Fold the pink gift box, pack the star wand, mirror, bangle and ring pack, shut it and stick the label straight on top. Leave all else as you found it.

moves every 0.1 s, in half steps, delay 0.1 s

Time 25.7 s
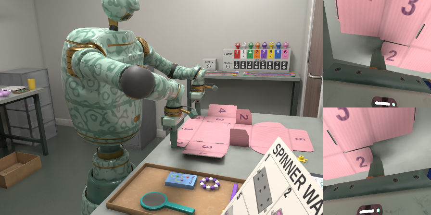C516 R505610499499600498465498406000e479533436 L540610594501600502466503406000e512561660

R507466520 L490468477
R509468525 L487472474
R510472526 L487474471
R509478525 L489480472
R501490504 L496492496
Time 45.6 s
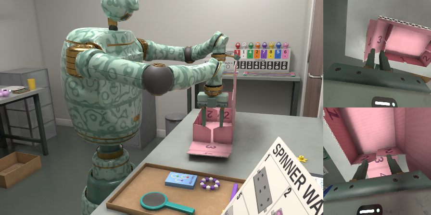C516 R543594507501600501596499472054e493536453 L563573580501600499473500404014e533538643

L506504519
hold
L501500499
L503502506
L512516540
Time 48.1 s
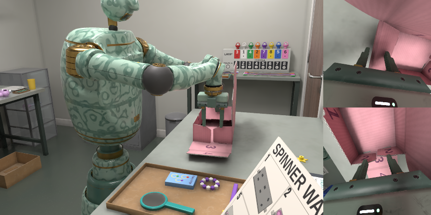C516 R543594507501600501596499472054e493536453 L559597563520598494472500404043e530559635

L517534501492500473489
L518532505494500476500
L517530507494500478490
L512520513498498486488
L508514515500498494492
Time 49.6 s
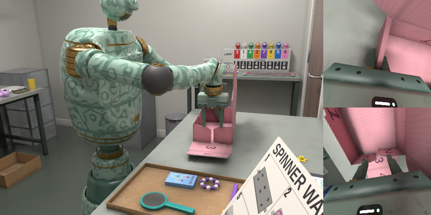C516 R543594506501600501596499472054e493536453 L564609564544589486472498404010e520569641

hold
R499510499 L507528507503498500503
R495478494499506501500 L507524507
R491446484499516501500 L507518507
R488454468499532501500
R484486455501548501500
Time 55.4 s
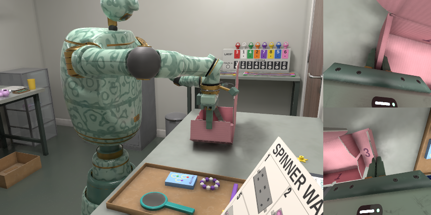C516 R537587490499600499471499404002e485522441 L564609564542590487472499404013e521569640

R523458571
R525472569
R517486549
R510496523501500499518
R505500509
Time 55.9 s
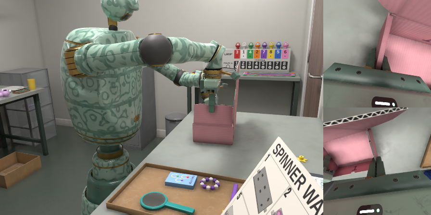C516 R542578505499600499471499404002e493515452 L564609565542590487472499404013e521569640

hold
hold
R500498494501500499494
R492476470
R482456438
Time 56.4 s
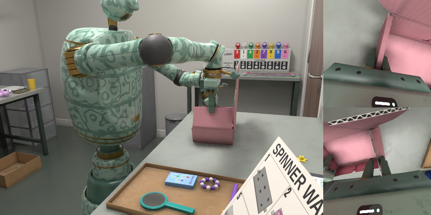C516 R542577504500600500471500404014e493515452 L564609564542590487472499404013e521569640

R471472413
R467500409
R479508444
R494504481
hold
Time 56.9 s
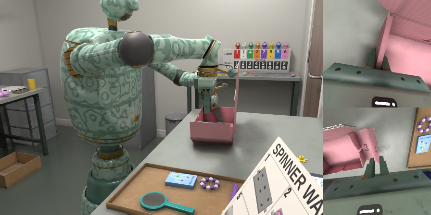C516 R535573486501600501471501404014e481512438 L564609564542590487472499404013e521569640

hold
R491516460
R481536425500500500506
R486564443
R499586484
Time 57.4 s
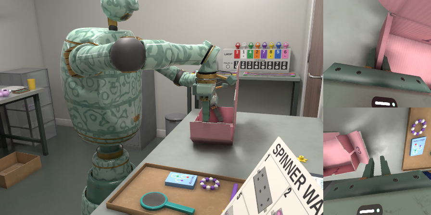C516 R532578476501600501471501404020e475515433 L564609564542590487472500404013e521569640

R511592530499500501500
R518576559499500501520
R518526559
R517478549499500499516
R515462543
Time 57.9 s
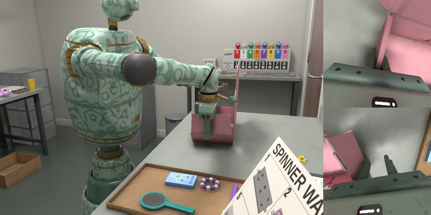C516 R535594485500600500471500404054e481526437 L564609564542590487472499404013e521569640

R513466542500500500506
R517476546
R517486552
R516498548
R515512540501500499492
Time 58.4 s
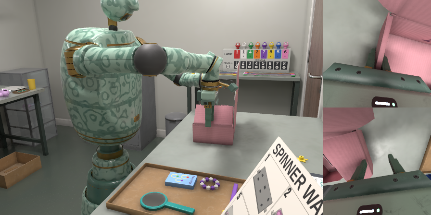C516 R539587499500600499471499404062e490520447 L564609564542590487472499404013e521569640

R515526535499500493500
R515534532498500486489
R517536531495500480500
R520538528491500475495
R522538521490500474500
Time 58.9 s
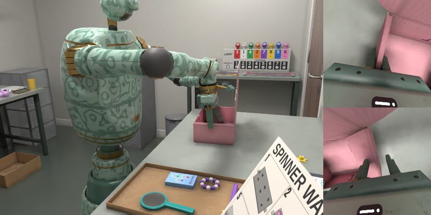C516 R543594507512599497471500404043e493523452 L564609564542590487472499404013e521569640

R519536510493500474493
R517534498493500474500
R515534489492500473489
R513532488491500475500
R511530485493502480490
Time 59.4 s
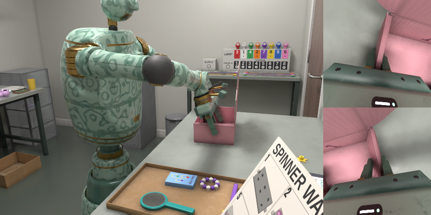C516 R547602508537592489471500404026e494529453 L564609564542590487472499404013e521569640

R505520485496500487488
R499518484499500496492
hold
R501514489
R501524489
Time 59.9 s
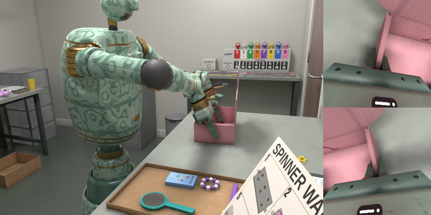C516 R548605506544589488472501404009e493532451 L564609565542590487472499404013e521569640

R501536489497502503497
R500542492497502503506
R499552490500504503500
R500544492
hold
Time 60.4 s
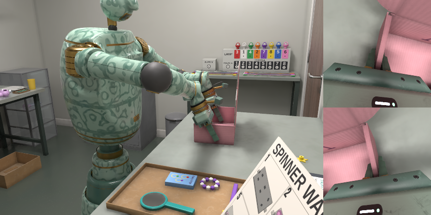C516 R548608506545589488472501404010e493534452 L564609565542590487472499404013e521569640

hold
hold
hold
R502530490
hold
hold
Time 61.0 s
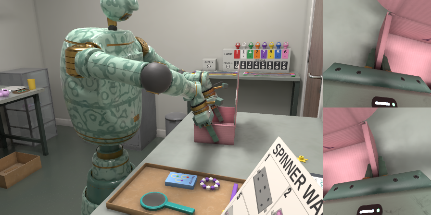C516 R547608506544589488472501404009e492535452 L564609565542590487472499404013e521569640

R508514490499502501521 L510506499499500496517
R509496492499500501500 L513490499
R497460497500500503500 L498458504500500500500
R476426506503500506500 L475426509501500504500
R461412511504500510500 L463412512504500507500
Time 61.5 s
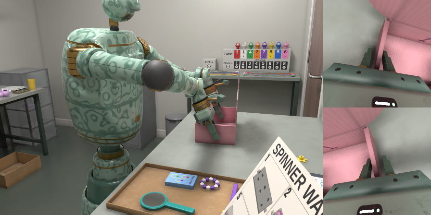C516 R547603506541590488472500404030e492532451 L564603565541590488473499404030e522567640

R463418509502500511500 L465418512502500509500
R478452506 L480452507503500506500
R494484503
L499498501
hold
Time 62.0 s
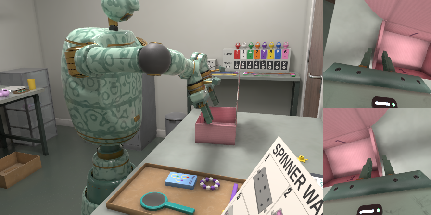C516 R541589507536593490472500404030e491520449 L558590567537592490473500404030e527558641

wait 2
R497500500
L499500501
R497500500
R497500500 L497500500
hold
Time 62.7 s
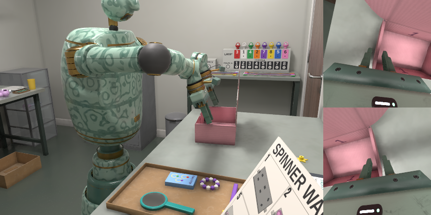C516 R541589507536593489472500404030e491520449 L558589567537593490473500404030e527558642

hold
R496500498 L497500500
R493500495 L493500495 B502503500
R489500491 L486500491 B504506500
R485500489 L485500489 B506508500
R479500486 L482500486499500501500 B507509501
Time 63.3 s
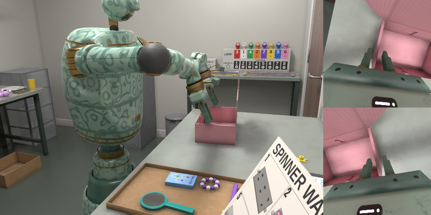C516 R540589507536593490472500404030e491520449 L557589567537592490473500404030e529558642

R478500485 L480500483 B508510501
R481500485 L481500485 B507510500
R484500488 L484500488 B506509500
R486500491 L486500491 B504506500
B502503500
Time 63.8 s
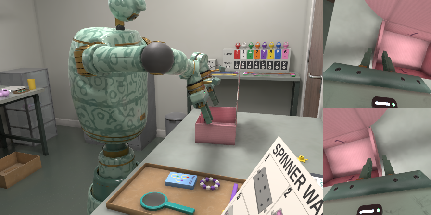C516 R541589507536593490472500404030e493520448 L558590567536593489473499404030e535558642

R496500498 L496498498
R497498500
hold
hold
hold
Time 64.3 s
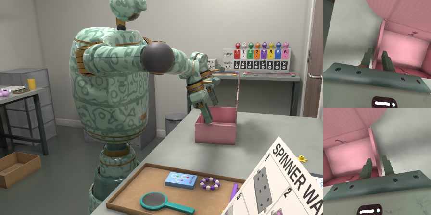C516 R540589507536593490472500404030e493520448 L557590567536593489473499404030e536558643

R490490474498478507506 L499474525505524506514
R480480448496456517500 L496448549512546511500
R476476438496450520500 L494440556514554512500
R477480435496450520500 L497444556514554512500
R481484428495450518500 L503446554512552511500
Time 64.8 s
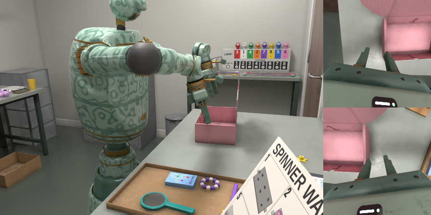C516 R536585494526597498508496400036e481519436 L557578579524596487439504421044e535548654

R484490420495452515500 L507450547512550511500e493470525
R491498409496454514500 L514456536511548509500
R495504399495456512500 L518462526510546508500
R500510392495460510500 L526470520508544506500
R503516384494460508500 L529474514505542503500
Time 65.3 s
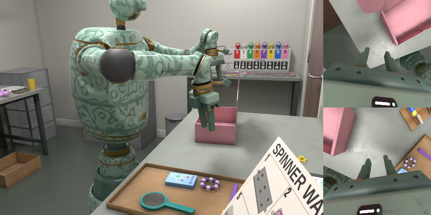C516 R534584471514599502546495411036e469521429 L561567587511599487412504453044e534542658

R506518381495460507500 L531476510505540503500
R507518379495462507500 L532476509505540503500e513478488
R507520379496462504500 L532476509504540502500e513470491
R507520379496462504500 L532476509506540500500e512466492
R507518379495460507500 L532476509507540502500e513462488
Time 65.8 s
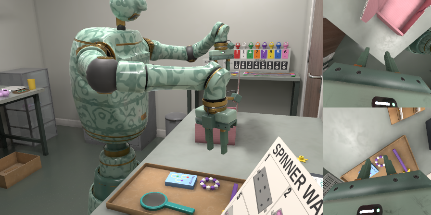C516 R535589438507600503575497434036e460526425 L570561590504599489401503490044e537537655

R507518379495460507500 L533474510505540503500e512462486
R509518379494462505500 L533476510504540502500e511462488
R509518387493464504500 L529478509504536502500e511468485
R505510431496478501500 L517486507503522500500e506480492
R503502479497492500500 L505494503e500494500
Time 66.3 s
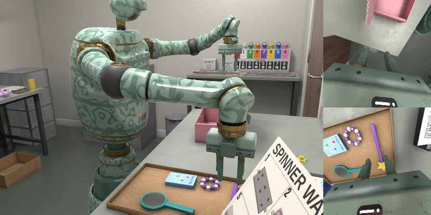C516 R537594406500600501593501463036e468531428 L579555593498600493403500526044e541527651

hold
L497498500500500500500
hold
L500500500
hold
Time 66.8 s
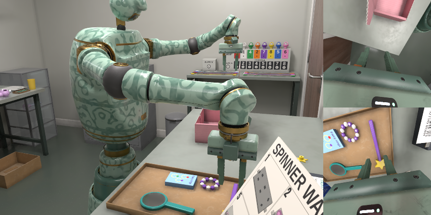C516 R537595405500600500594500465036e469531429 L579554593498600494404500527044e541526651

hold
hold
R501498501 L499498501
hold
R499496501
hold
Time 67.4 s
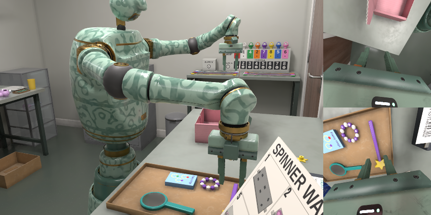C516 R538594405500600500594500465036e469531429 L579554593498600493404500527044e541526651

hold
R501542499
R503580497
R502576496
R501550499
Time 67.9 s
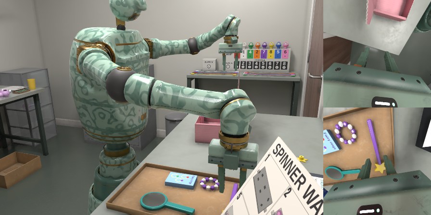C516 R538603405500600500594500465036e471535431 L579554593498600493404500527044e541526651

R499524501
hold
hold
R499498499500498500473
hold
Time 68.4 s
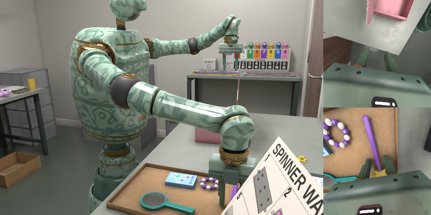C516 R538610405500600500594500465036e473539432 L579554593498600493404500527044e541526651

R499498501500500500500
hold
hold
R500500500
hold
hold
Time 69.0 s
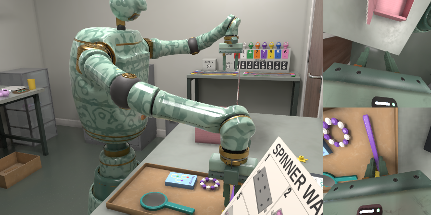C516 R538610405500600500594500466011e473539432 L579554593498600493404500527044e541526651

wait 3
R499500499
hold
hold
R495454512
R492410526
R490412555e463450474
R491440583500498500500
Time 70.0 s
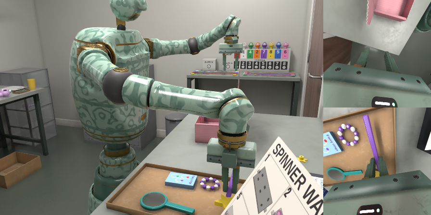C516 R537596411500600500594499466011e466532428 L579554593498600493404500527044e541526651

R493462603501496501500
R494474613503496503500
R494478619
R493478621501496501500
R493478621501496501500
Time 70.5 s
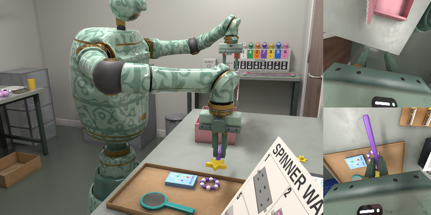C516 R535589438500600500595500468011e464528426 L579554593498600494404500527044e541526651

R493478621501496501500
R495480620501496501500
R498482620503496503500e547478525
R501486620503496503500
R505488619501496501500
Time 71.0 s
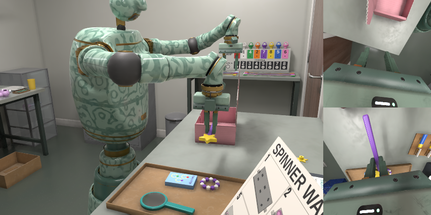C516 R535584471498600500596502472011e473523431 L579554593498600494404500527044e541526651

R511490620501496501500
R515494618501496501500
R518498618501496501500
R521500619501496501500
R522502617501496501500
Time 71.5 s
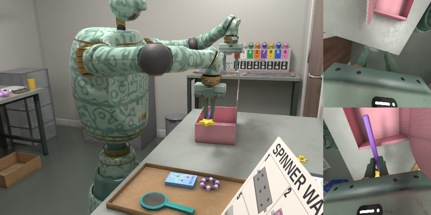C516 R539583507496600501597504476011e496520450 L579554593498600494404500527044e541526651

R524502616501496499500
R524502616501494499500
R521502610
R512500567503498500500
R503498521
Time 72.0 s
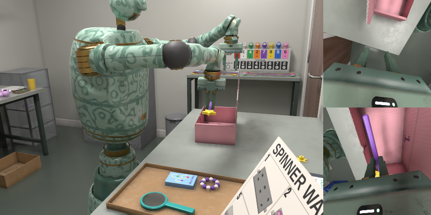C516 R545584534496600500598504479011e507520471 L579554593498600493404500527044e541526651

R500498500501500499500 L497498497
R500500497
R500508500
R501548499
R503590495500498500500
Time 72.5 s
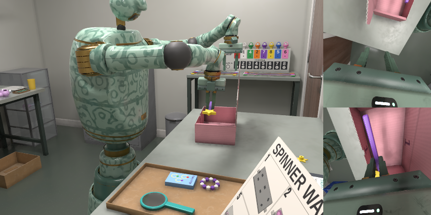C516 R545586535496600501598504479011e508521473 L579554593498600493404500527044e541526651

R503600495
R503588497
R501564499
R499540499
R499520499
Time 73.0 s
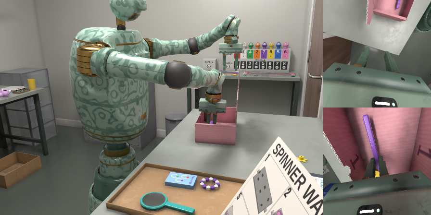C516 R546609534496600501598505480011e508536475 L579554593498600493404500527044e541526651

R500506500500500500514
hold
hold
hold
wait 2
R499446501
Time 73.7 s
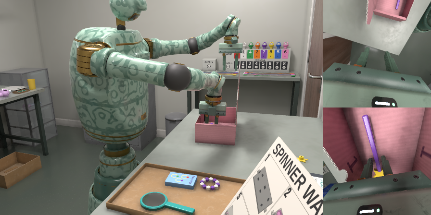C516 R546610534496600501598505480025e508538476 L579554593498600493404500527044e541526651

R499396499
R495386488499506499500
R489402472500514500500
R479434444500528500500
R469462415499542501500
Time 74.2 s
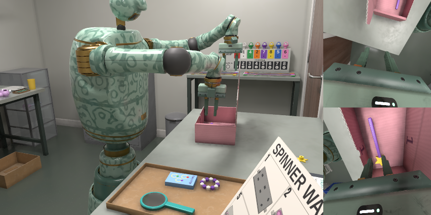C516 R545589531496600501597504475025e507524470 L579554593498600493404500527044e541526651

R462482395499550501500
R458490387497554500500
R458494384497556500500
R457496383499558501500
R457498383499556501500
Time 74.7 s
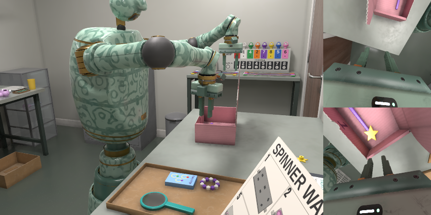C516 R535583504498600502576503435025e492516446 L579554593498600493404500527044e541526651

R457500383499552501517
R458504384499550501500
R458508384497548500500
R460512383497546500500
R460516383499544501500
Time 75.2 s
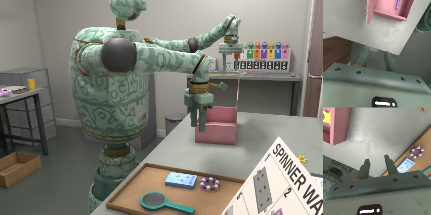C516 R524584472499600502536502407042e467515428 L579554593498600493404500527044e541526651

R458518384499542501500
R458518384497542500500
R458518384497542500500
R459518386497540500500
R461518385497540500500
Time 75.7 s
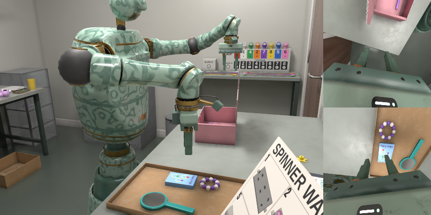C516 R511589437500600501491501400042e440521421 L579554593498600493404500527044e541526651

R462518386499540501500
R461518387499540501500
R463514393497538500500
R477508435497524500500
R494502478
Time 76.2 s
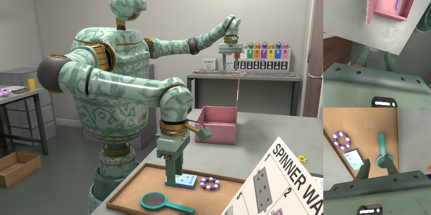C516 R502594409500600501459501409042e432524421 L579554593498600493404500527044e541526651

hold
hold
hold
hold
R499540501e510500499
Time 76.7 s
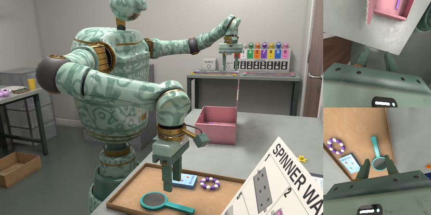C516 R501594406500600500455500411042e431524421 L579554593498600493404500527044e541526651

R497580503
R497574500499498499500
R497550500
R497524503
R499506501
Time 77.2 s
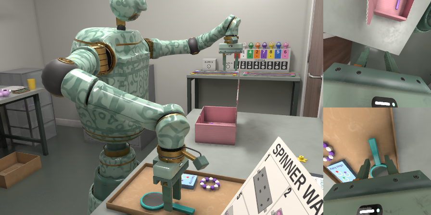C516 R501609406500600500456500410042e435526421 L579554593498600494404500527044e541526651

hold
R500498500500500500472
hold
hold
hold
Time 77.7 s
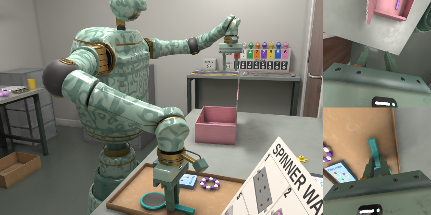C516 R501610406500600500456500410017e435527421 L579554593498600493404500527044e541526651

hold
R499498501500500500496
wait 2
R497450511
R496406528500494500500
R508414557500482500500
R527444584500470500500
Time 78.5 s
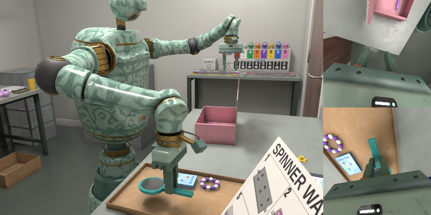C516 R500598411501600499460500409017e431525421 L579554593498600493404500527044e541526651

R541464603500462500500
R546476612499458501500e555482502
R546478614499456501500e562478503
R546478617499454499500e572482508
R546480617499456499500e580484514
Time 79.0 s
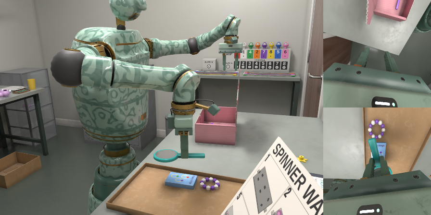C516 R512589440501600497496498400017e441520421 L579554593498600494404500527044e541526651

R548480616500456500500e585480520
R546480614500456500500e589480527
R546480614499456499500e592480536
R548484616499454499500e594484545
R548488616500454497500e595490555
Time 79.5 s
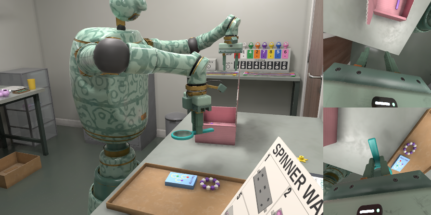C516 R525584471502600496538496408017e465515428 L579554593498600494404500527044e541526651

R546492617500454497500
R546494617499454499500
R546496617499454499500
R545500616499454499500
R546502617500454497500
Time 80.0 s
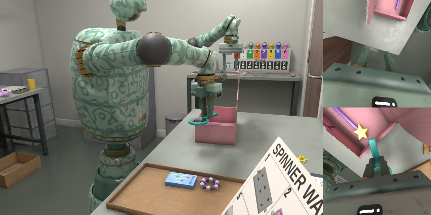C516 R539583507505600496577494437017e495514451 L579554593498600494404500527044e541526651

R548502616500454497500
R548502616499454499500
R546502617499454499500
R546502617500452497500
R544502609500456497500
